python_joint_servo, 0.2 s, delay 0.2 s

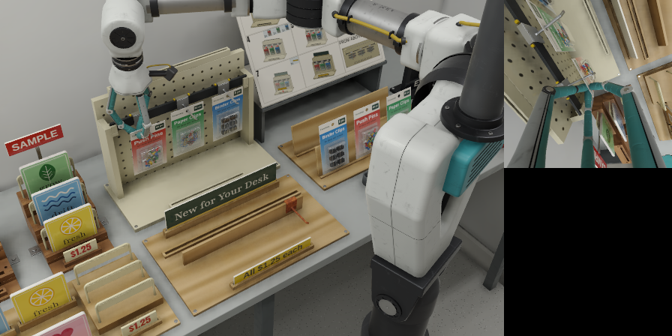R joints 88 12 -89 59 -103 87 121, 671 4 208, 15 -10 -98, -26 96 -13, 0, tips 0 -4 199, 7 5 199, -5 3 199. Torso joints 499. Base. Camera -210 652 1048, 48 -57 -66, -76 -65 0
arm.servo_j([1.529, 0.203, -1.551, 1.022, -1.795, 1.525, 2.120])
arm.gripper.move(0.000)
arm.move_thumb(0.000, -0.004, 0.199)
arm.move_index(0.007, 0.005, 0.199)
arm.move_middle(-0.005, 0.003, 0.199)
torso.move(0.499)
base.move(0.000, 0.000, 0.000)

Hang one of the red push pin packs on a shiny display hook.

arm.servo_j([1.536, 0.203, -1.570, 1.030, -1.846, 1.483, 2.139])
arm.move_thumb(0.000, 0.004, 0.196)
arm.move_index(-0.003, -0.002, 0.195)
arm.move_middle(0.004, -0.002, 0.195)
